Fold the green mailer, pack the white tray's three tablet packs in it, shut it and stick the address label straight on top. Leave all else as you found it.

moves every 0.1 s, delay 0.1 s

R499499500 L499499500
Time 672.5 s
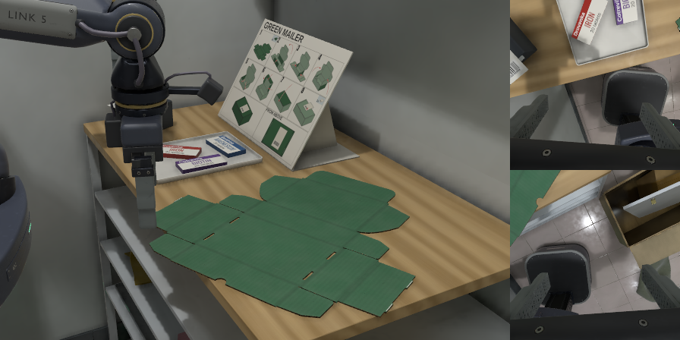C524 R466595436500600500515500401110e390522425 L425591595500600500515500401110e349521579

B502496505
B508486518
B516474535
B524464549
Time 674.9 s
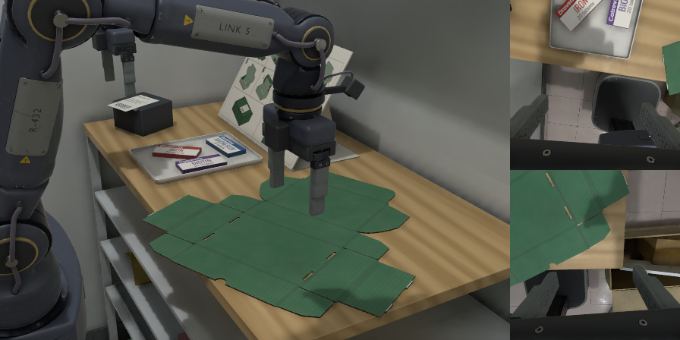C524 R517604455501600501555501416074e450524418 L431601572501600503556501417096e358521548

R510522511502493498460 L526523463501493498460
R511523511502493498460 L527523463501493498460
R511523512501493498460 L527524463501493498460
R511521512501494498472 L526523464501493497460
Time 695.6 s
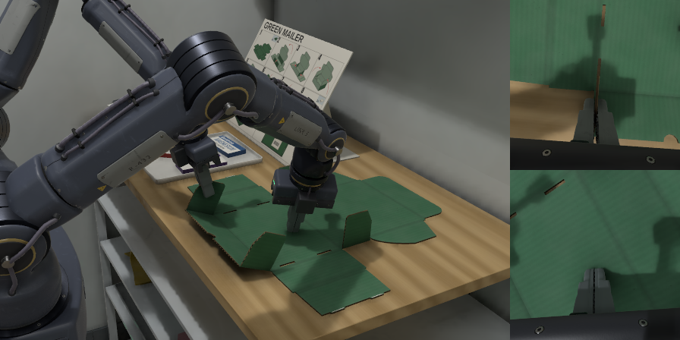C524 R519649515485594531599513509000e487553443 L478637528520597513549502413003e411531548

L503499503493499510500
L505499505491500513500
L507500505491500514500
L507500504492500515500
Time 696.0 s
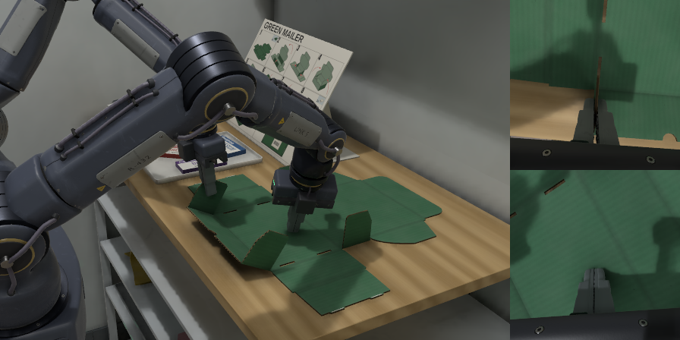C524 R519649515485594531599513509000e487554443 L479636529505600503549500413003e417538554

L507501504492500514500
L507502504492499513500
L508504505492499514500
L509505505492500514500
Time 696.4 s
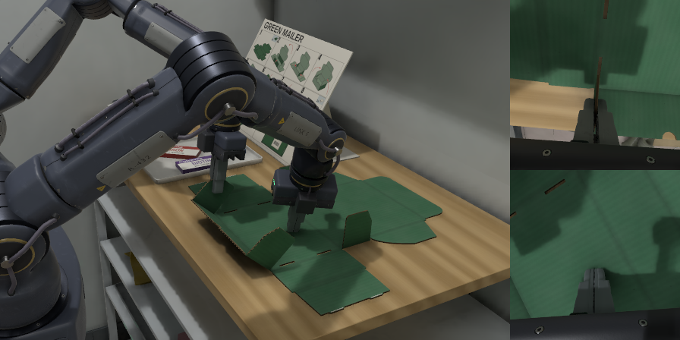C524 R519649515485594531599513509000e487554443 L482637530482598490549500413003e426548557

L509507505493500513500
L510510506495499509500
L512514507498499504500
L512518507499499502500
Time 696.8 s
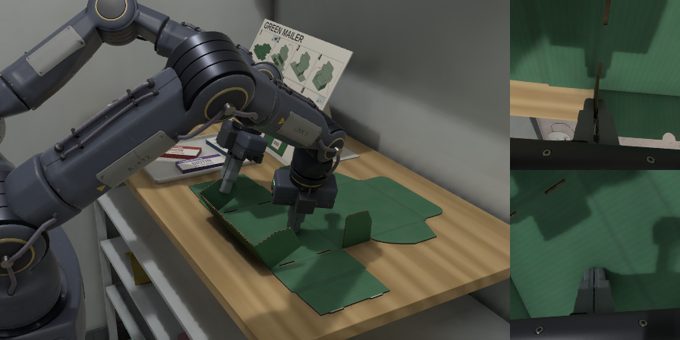C524 R519649515485594531599513509000e487554443 L486638533464591480549500413003e435560557

L511520506
L506516504
L502510501
L499507499
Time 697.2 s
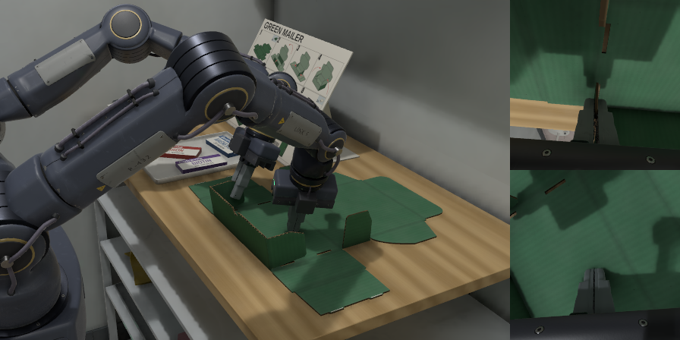C524 R519649515485594531599513509000e487554443 L490642535462590478549500413003e439565556

hold
R498504498499500500509 L498506499501500499490
R495489495497496498500
R491470490494491496523 L498505499
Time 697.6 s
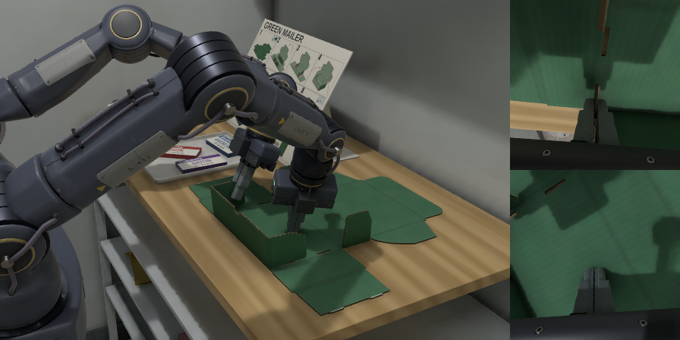C524 R519648515485594530599513510000e486552443 L490643535462590478549500413003e439565556

R488457487492488494500
R485457484491486492519
R480467479490486492500
R475477473490486493500
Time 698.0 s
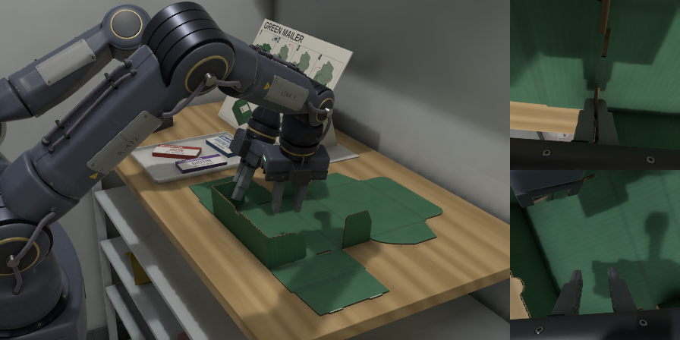C524 R513632508490598517596505527031e475540441 L490643535463590478549500413002e438565556

R471487469490485493500
R470498469491486493500
R478519479494491495500
R489537490497496498480
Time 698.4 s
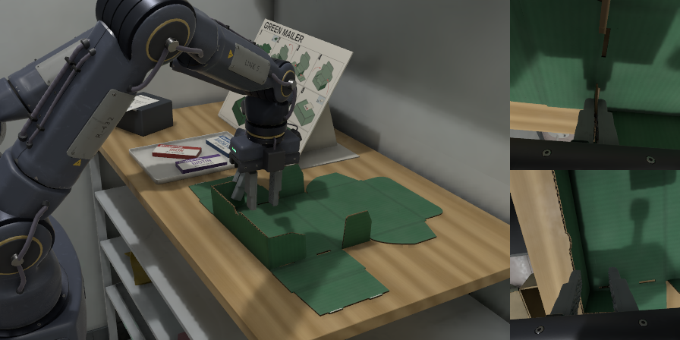C524 R501629496499600502589500546031e467532436 L490643535463590478549500413002e438565556

R496536497
R499523499
R500510500
R499502500500500500500
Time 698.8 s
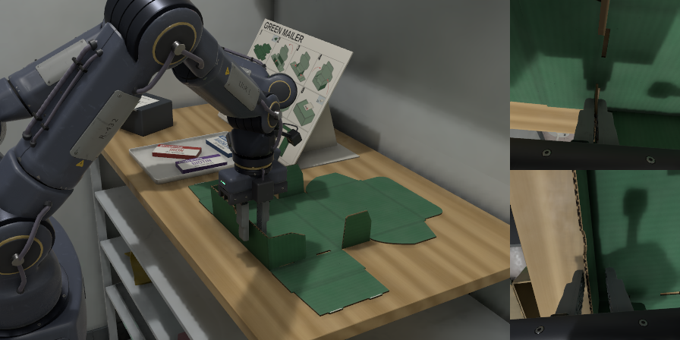C524 R500642494500600500588500548012e471536439 L490643535462590478549500413002e438565556

hold
R499499500500500500488
hold
hold
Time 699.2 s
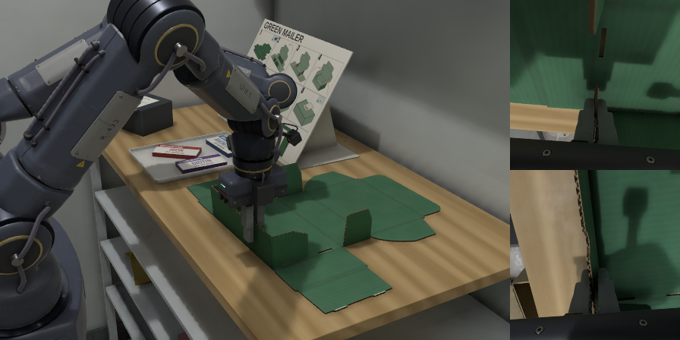C524 R500642494500600500587500549003e471535439 L490644535461589478549500413003e439566556

hold
R499500500 L499502499502500498526
R500502500
R500503500 L506500504503500495500
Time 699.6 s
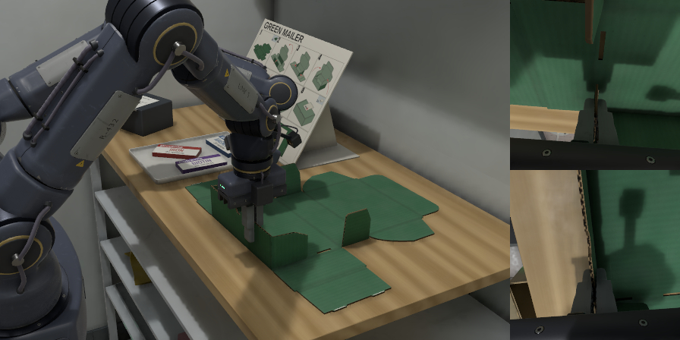C524 R500642494501600501587498550002e471535439 L490644535461589478549500413004e439566556

L521497513506500489500
L532494520509500485500
L535493522509500484500
L536494522509501484500e502502498
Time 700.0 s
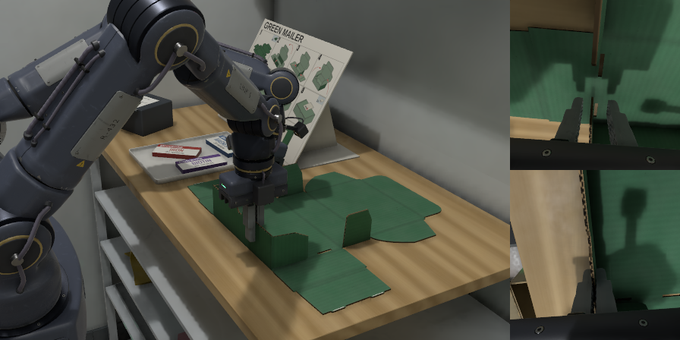C524 R500642495500600500587499549002e471536439 L500643541476596487549500413028e439564554

L536495522509501485500
L535497521508500485500
L536499520508500484500
L530500516507500487500
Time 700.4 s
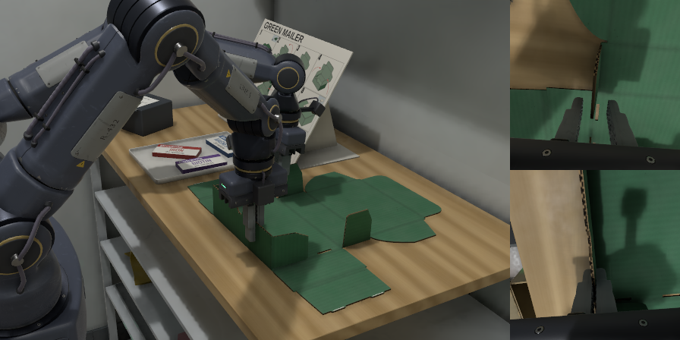C524 R500642495500600500587499549002e471536439 L516641551498600499549500413028e440566553

L515499508504500493500
L503499502
hold
hold
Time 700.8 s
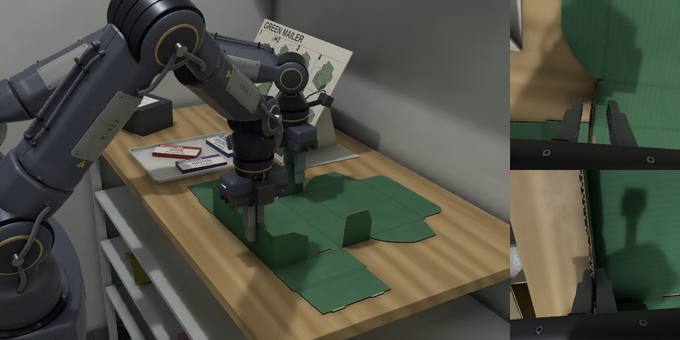C524 R500642495500600500587499549002e471536439 L522641554507600504549500413028e441566552

hold
hold
L498500499
hold
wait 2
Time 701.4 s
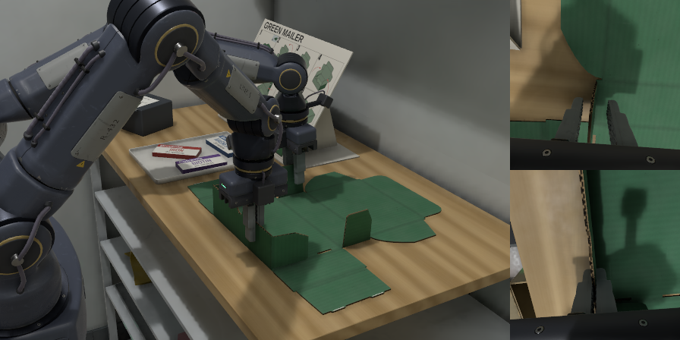C524 R500642495500600500587499549002e471536439 L522641554507600504549500413028e441566553

L499499502
L499499503500499500495
L499499502
hold
L499499500500500500495
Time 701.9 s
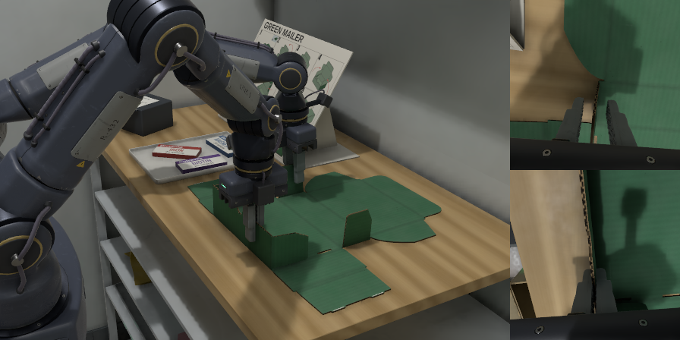C524 R500642495500600500587499549002e471536439 L522641555507600504549500413023e441566553

hold
L499499500500500500495
hold
L499500500500500500496
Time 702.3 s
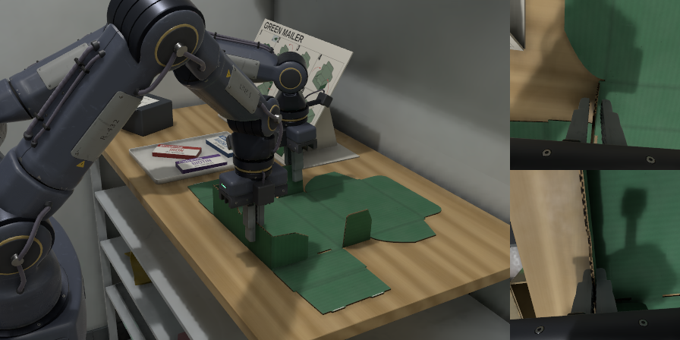C524 R500642495500600500587499549002e471536439 L522641555507600504549500413013e441566553

hold
L499499500500500500497
hold
L499499502501500500497
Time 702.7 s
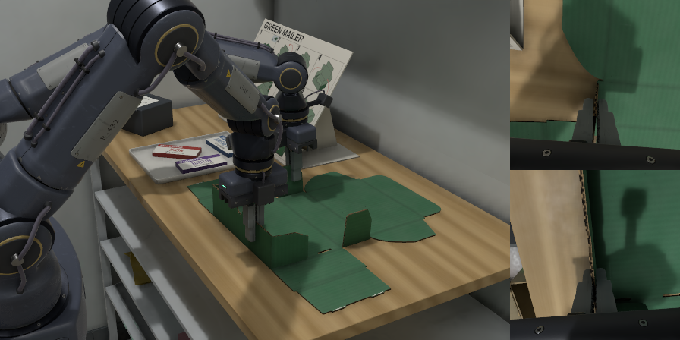C524 R500642495500600501587499549002e471536439 L522641554507600504549500413003e441566553

hold
hold
L498498501501500499505
L495495498503500496500
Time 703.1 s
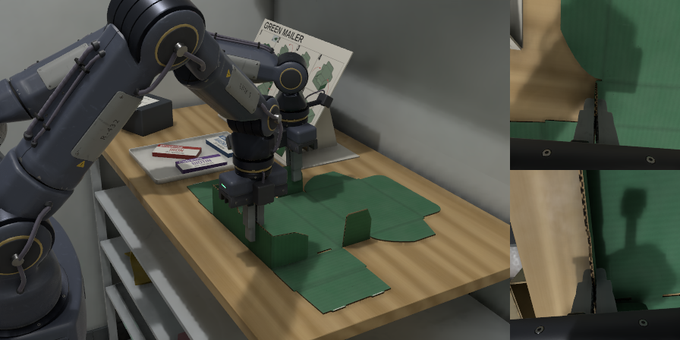C524 R500642495500600501587499549002e471536439 L522641554507600504550499413002e440566553

L491491494505500493500
L487490491506501492500
L484492489505501491500
L483495488504501492500
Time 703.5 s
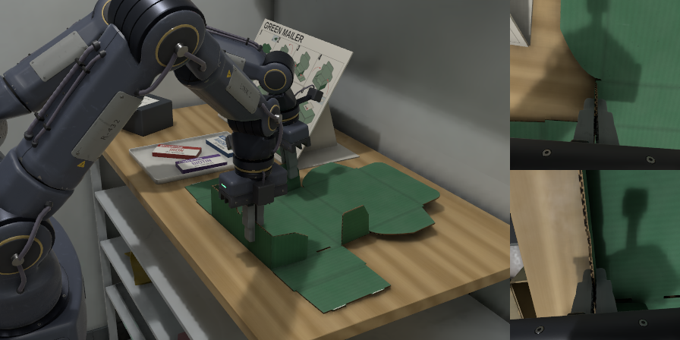C524 R500642494500600500586500550002e471536439 L519638553519597512551501414003e432553553

L482497486504502493500
L482499485503502493505
L481502484503502493500
L482506485503502493500
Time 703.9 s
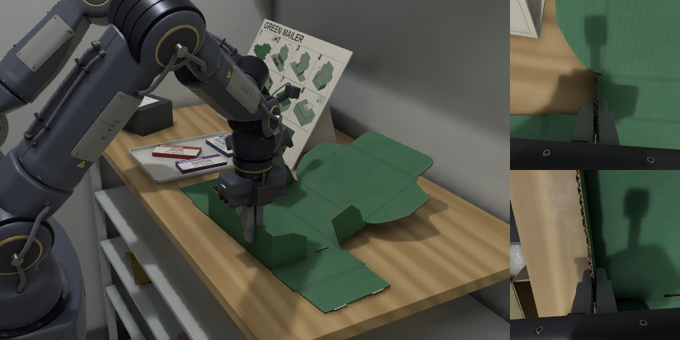C524 R500642494499600499586502550003e471536439 L513637550532592520551501414003e426543549

L483509485503502494500
L483514486503502495500
L485518487503502495500
L487523488503503495500e505498478
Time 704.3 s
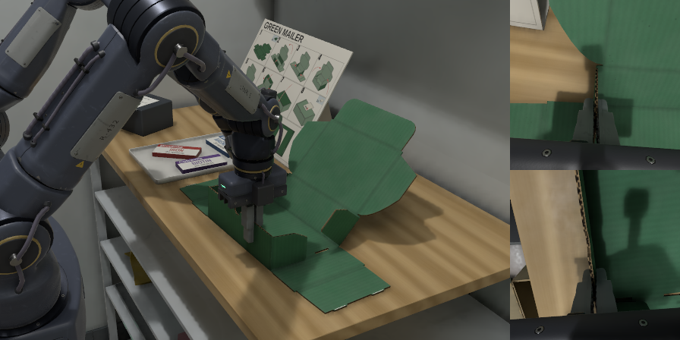C524 R499642494499600500586501550003e471536439 L507638546544585527552500414003e422537539

L489526490502502496500e509502474
L491528492502502496500e512505464
L494525494502502496500
R501503501 L495519496
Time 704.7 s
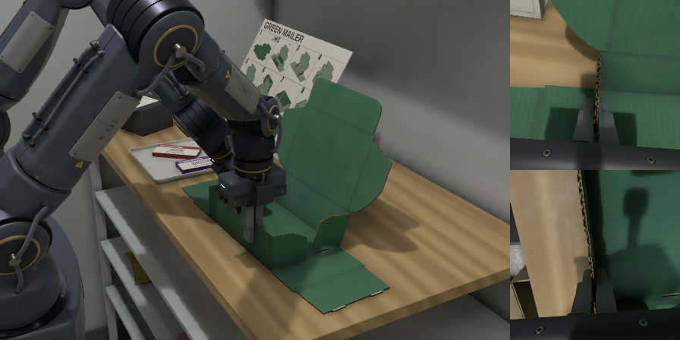C524 R500642494499600500587501550002e471536439 L504645543553579531550500414003e425537523

hold
L497510499499500502500
hold
hold
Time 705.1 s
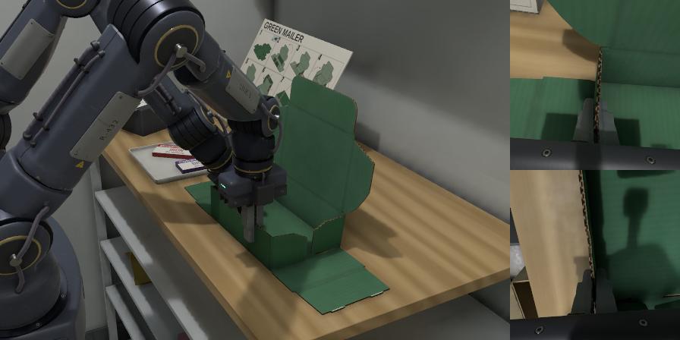C524 R500642494499600500587501550002e471536440 L503647543554578531550500413003e426537523

R500503501500502499513 L498509499499501502490
hold
L498509499500500501500
hold
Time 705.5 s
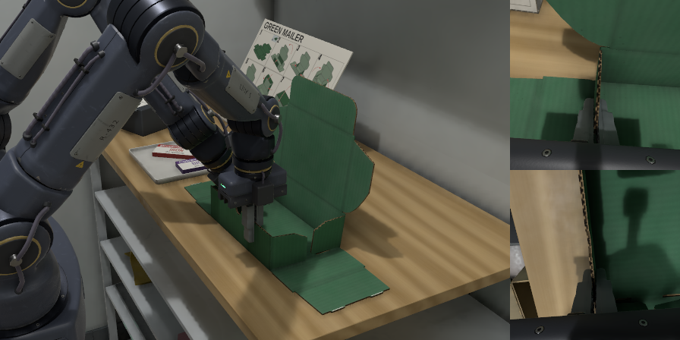C524 R500642494499600500587501550002e471536440 L503647543554578531550500413003e426537523

hold
R500501500
R500497499
R499485500
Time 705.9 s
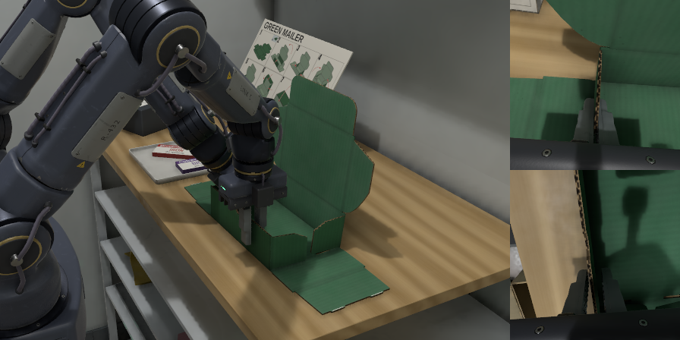C524 R500644494500600500588500548015e472536440 L503647543554578531550500413003e426537523

R499473500
R499469500
R501471499500501500497
R506481493500507500500
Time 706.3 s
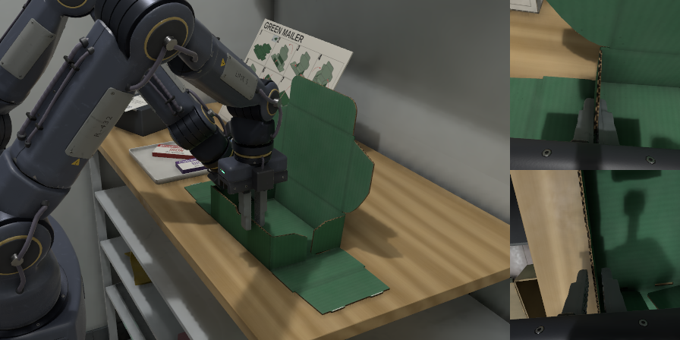C524 R500633494500600500588500548015e467532436 L503647543554578531550500413003e426537523

R511491486500514500500
R514497482500518500496
R514498482500518500496
R514497482500518500500
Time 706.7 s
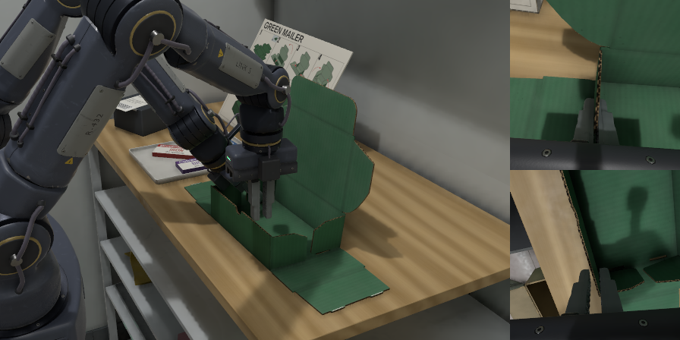C524 R505629488500600500596500528007e465531433 L503647543554578531550500413003e426537523

R514497483500518500500
R514497483500518500500
R514498482500518500500
R515498483500517500500
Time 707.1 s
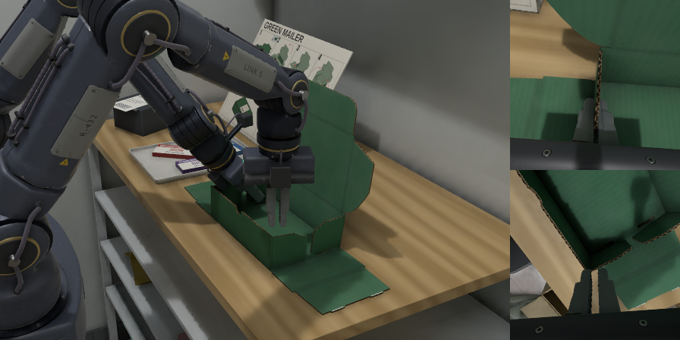C524 R511628481500600500600500504007e465531431 L503647543554578531550500413003e426537523

R516499485500517500493
R517500485500518500500
R517501486500518500500
R518501487500518500500
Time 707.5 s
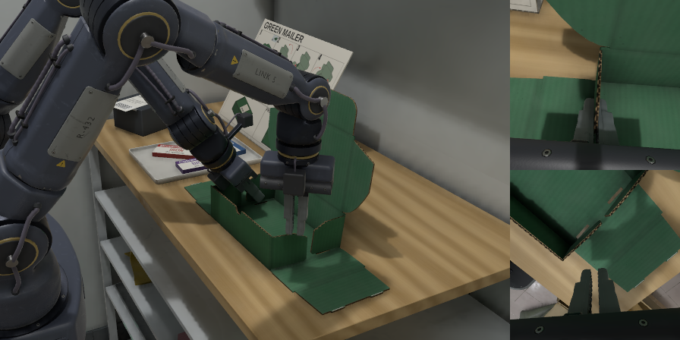C524 R519628473500600500596501473004e466532430 L503647543554578531550500413003e426537523

R518502488499518500500
R518502487499518500500
R518501487500517499500
R519501487500518499500
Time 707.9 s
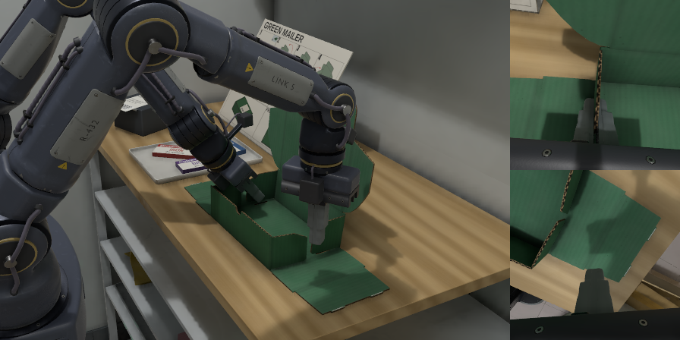C524 R528629467499600500586501448000e469534431 L503647543554578531550500413003e426537523

R518501487500518500500
R518502487500518500500
R518502488500517499500
R517504487500518499500
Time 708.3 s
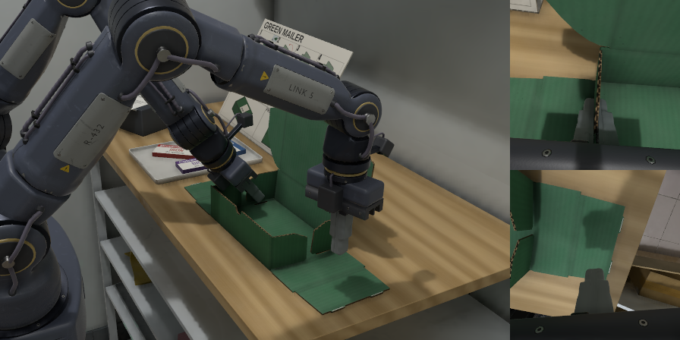C524 R536630462499600500568500427000e473537432 L503647543554578531550500413003e426537523

R516509488500517500500
R513523488500511500500
R509535489500505500500
R505536492
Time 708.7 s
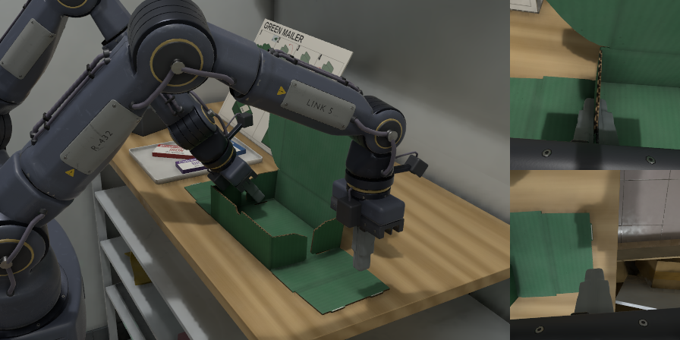C524 R543637456499600500552500414000e479543432 L503647543554578531550500413003e426537523

R502531497500501499500
R500522500
R500515500
R499508500
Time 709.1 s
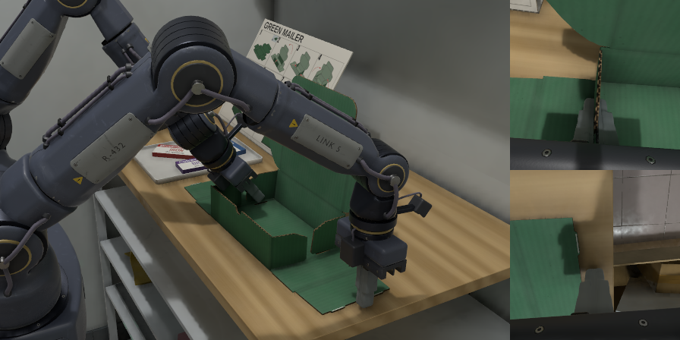C524 R544649455500600500550500414000e483547433 L503647543554578531550500413003e426537523

hold
hold
R495502506
R492501511
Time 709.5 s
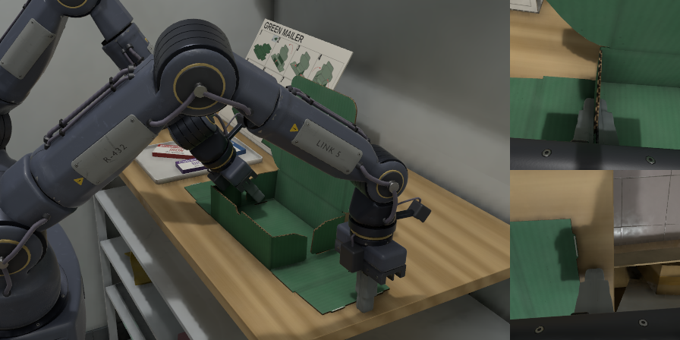C524 R544650455500600500550500414000e483547434 L503647543554578531550500413003e426537523

R492501512
R495500507501500501500
R496491506503500502500
R495481507506500504500
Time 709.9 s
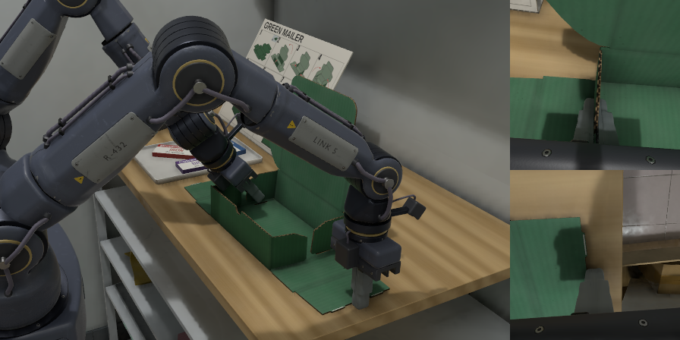C524 R543650457500600500550500414000e482547435 L503647543554578531550500413003e426537523

R494475511508500504500
R492475514508499504500
R490478518508499504500
R491482516507500504500
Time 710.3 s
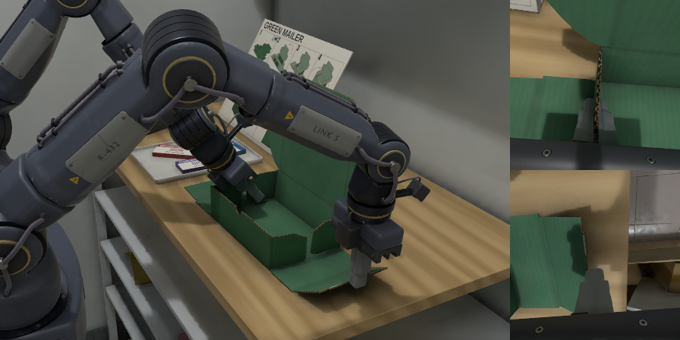C524 R540639461494599511550512414000e479544430 L503647543554578531550500414003e426537523

R503494496503500502500
R515508476498500499500
R512526479
R503537494499500499500
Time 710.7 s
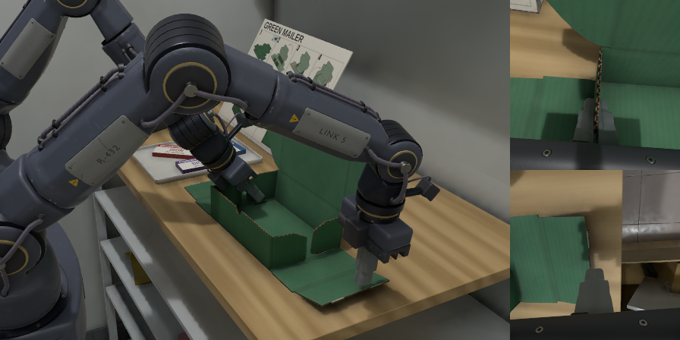C524 R544643455493599511550513414000e482547429 L503647543554578531550500413003e426537523

R496525505
R494506509
R493488511503500501500
R491478513507500503500
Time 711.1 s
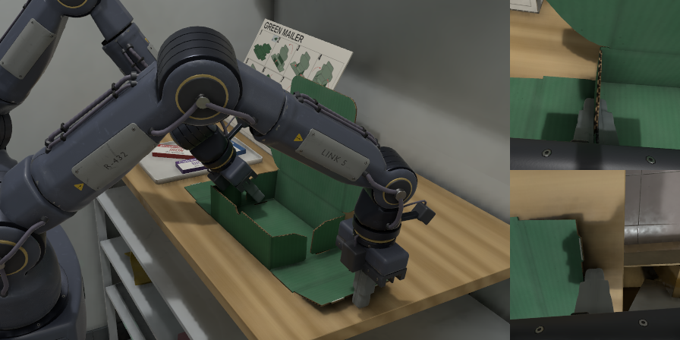C524 R542649458493599511550513414000e484549430 L503647543554578531550500413003e426537523

R489476518508500504500
R486478524507500505500
R483486528506500505500
R483493528506500504514
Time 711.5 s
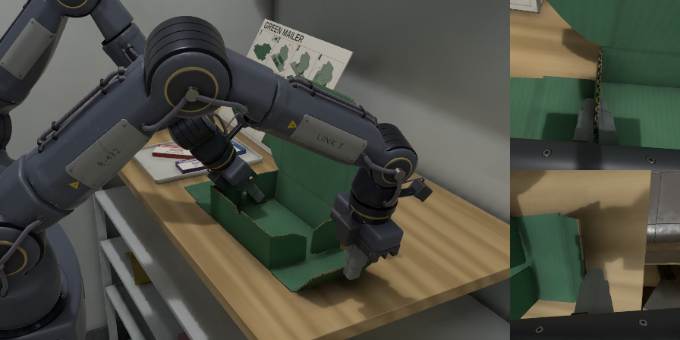C524 R537639466487597522549526416000e481545428 L503647543554578531550500414003e426537523

R487488521507500503500
R491481516507500503536
R491481516507500504500
R490486517508500505539
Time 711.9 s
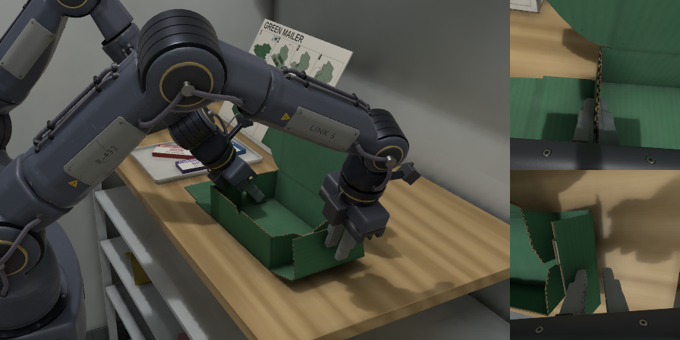C524 R533633474482593531547536419033e479544427 L503647543553579531550500413003e426537523

R488491519509500505500
R489496519508500504524
R492499513
R497500504501500501500
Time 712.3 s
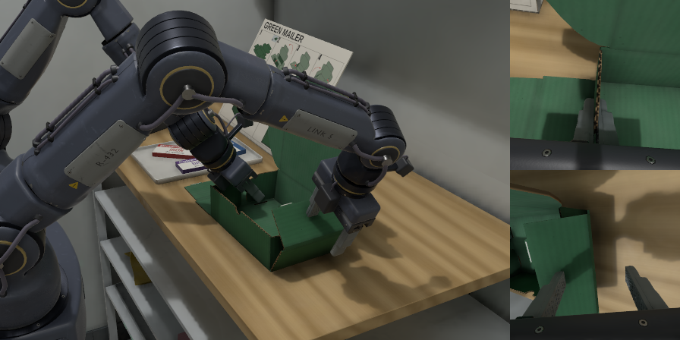C524 R529631480476588540545547424071e480544426 L503647543554578531550500413003e426537523

R499500501
R498501502501500500500
R493503511503501501500
R488506520504501501500
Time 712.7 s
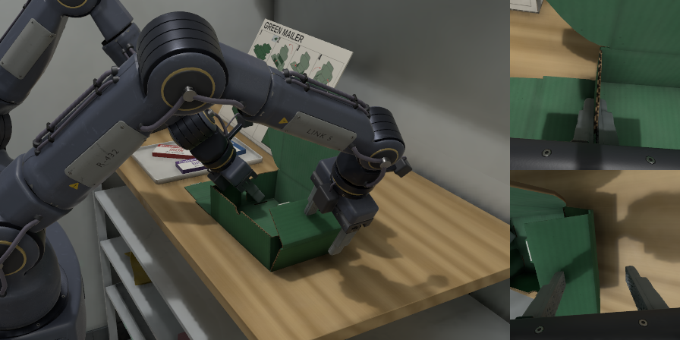C524 R528631482475587543544549425071e480544426 L503647543554578531550500413003e426537523

R487508523504503495500
R487509521502506488492
R490507515499507485500
R494505511496506484484
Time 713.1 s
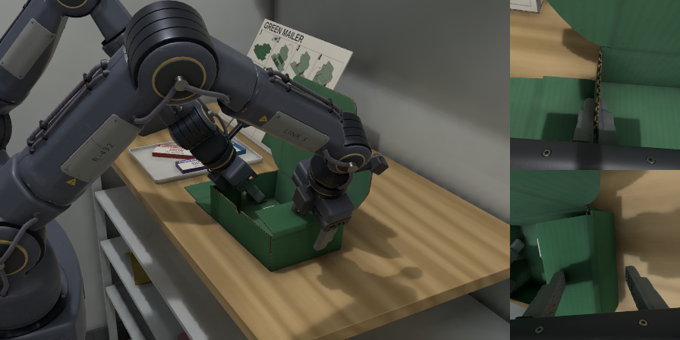C524 R523635491491588547545546423071e475539426 L503647543554578531550500413003e426537523

R497504509494505483500
R499504507494504483478
R501505503494503483500
R502507500494503483492
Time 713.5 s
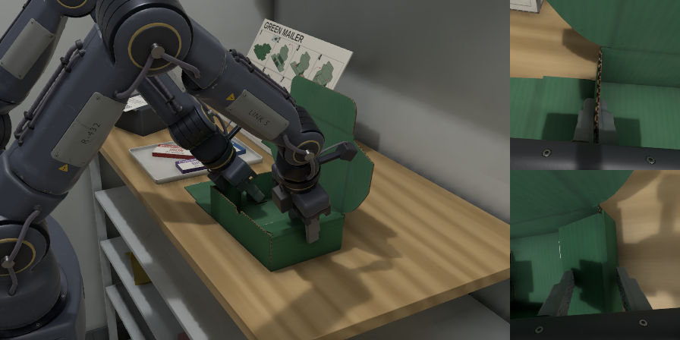C524 R522637494517590539549527417050e468533431 L503647543554578531550500413003e426537523

R503509499494503483500
R503510499494502483487
R504509497495501483500
R504509498496500483490
